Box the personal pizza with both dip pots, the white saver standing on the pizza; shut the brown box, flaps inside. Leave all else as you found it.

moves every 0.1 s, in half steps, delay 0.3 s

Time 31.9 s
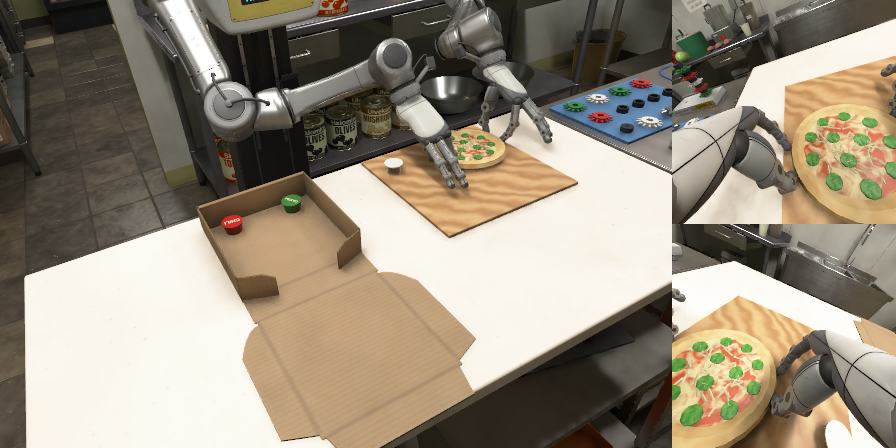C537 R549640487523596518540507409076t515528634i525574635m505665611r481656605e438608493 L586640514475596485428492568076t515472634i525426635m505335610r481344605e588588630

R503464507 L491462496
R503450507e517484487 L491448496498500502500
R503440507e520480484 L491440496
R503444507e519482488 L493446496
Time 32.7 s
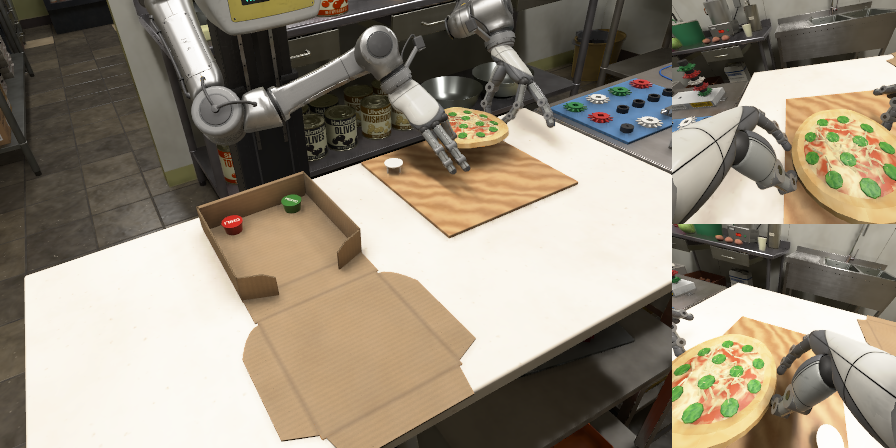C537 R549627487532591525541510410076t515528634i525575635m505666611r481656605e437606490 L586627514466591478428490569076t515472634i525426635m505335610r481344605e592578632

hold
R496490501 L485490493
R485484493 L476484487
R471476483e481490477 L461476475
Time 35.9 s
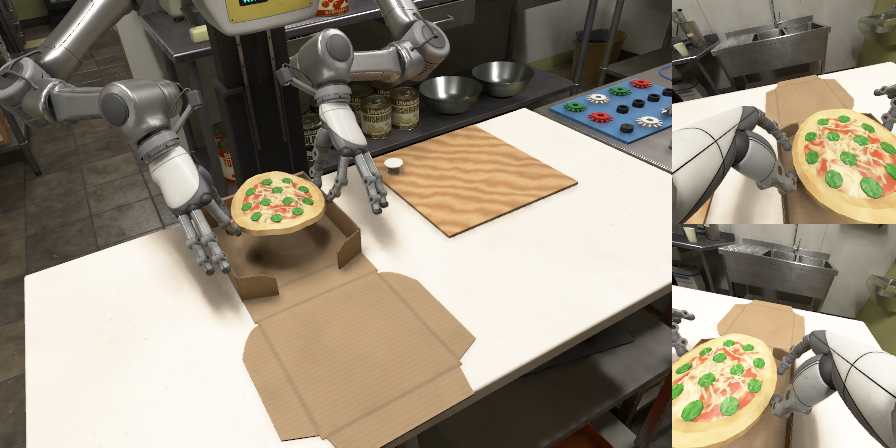C537 R449624418536591521529510405076t515528634i525575635m505665611r481656605e351584484 L489624439464592483438490578076t515472634i525426635m505335610r481344605e544598538

R507546506497502505500 L494546501503500497500
R506536508493500511500 L494536499505498489500
R508528508490500516500 L492526500508498483500
R508518508487500520500 L492516500511500480500
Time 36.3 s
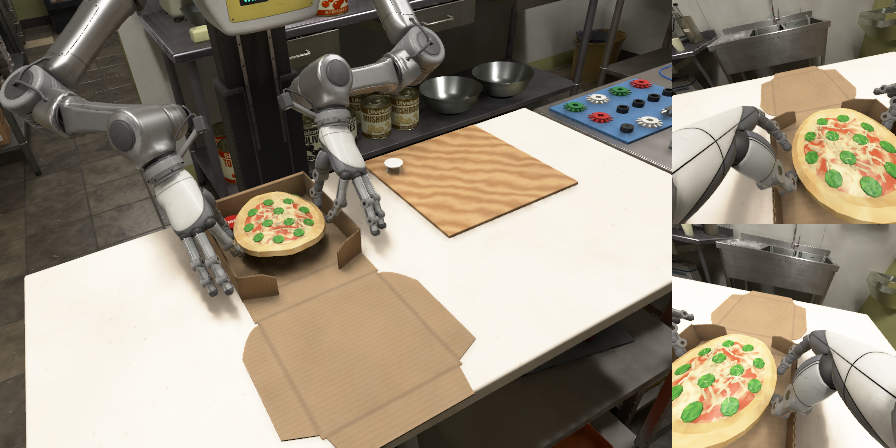C537 R448635418534592519528510405076t515528634i525575635m505665611r481656605e353589487 L489635439465592484438490578076t515472634i525426635m505335610r481344605e542600539

R507510506487500522500 L496510501511500478500
R505506505489500522500 L499506504511500478500
R502500502489502520500 L501500504511498480500
R500498502490502516500 L503500505507498485500
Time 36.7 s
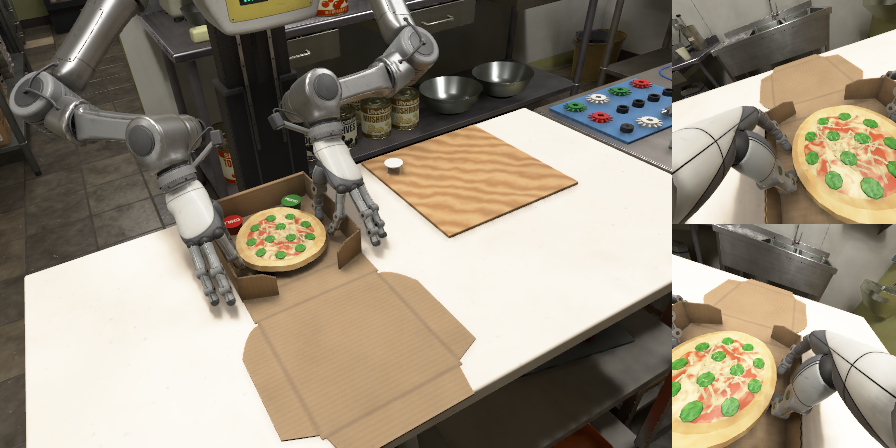C537 R448640418521597512527506404076t515528634i525575635m505665611r481656605e356592486 L489640439478597491437493577076t515472634i525426635m505335610r481344605e538598536

R500498502493500511500 L505496505505500489500
R500498502
hold
hold
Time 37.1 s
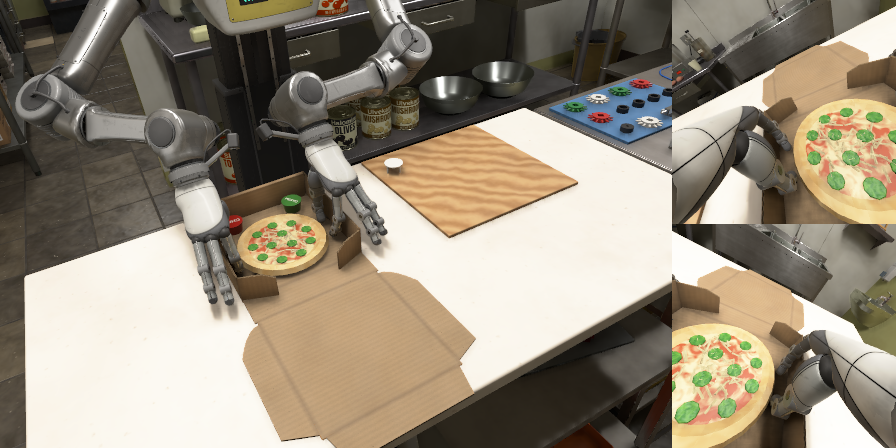C537 R447641418510599506526503404076t515527634i525574635m505665611r481656605e359592485 L490641440489599496436496577076t515473634i525426635m505335610r481344605e534596532

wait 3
R503496505 L503500505
R505496505
hold
hold
L502498502
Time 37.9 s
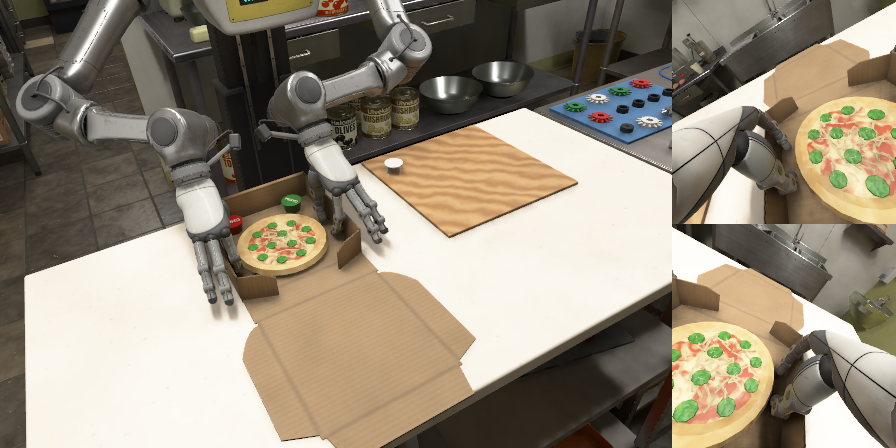C537 R448641418509599506526503404076t515527634i525574635m505665611r481656605e359592485 L490641440490599497436496577076t515473634i525426635m505335610r481344605e535596532

L502496502
R499482504 L502482502
R501464504 L502462502e507482487
R502450502e496474481 L501450504
R502450502 L502450502
